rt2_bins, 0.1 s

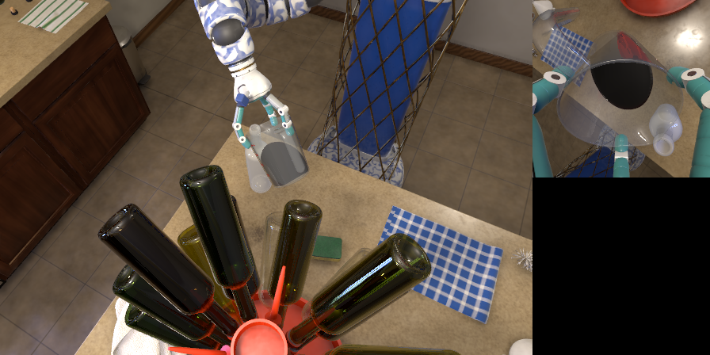R 754 -102 372, 28 53 -80, -1 -83 -56, 111, tips 0 -63 147, 53 31 147, -57 33 147. Camera 1244 186 1102, -44 -27 -86, -47 88 -4

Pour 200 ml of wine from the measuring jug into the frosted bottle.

0 128 126 127 132 126 128 83 128 128 128 128 128 128 128 128 128
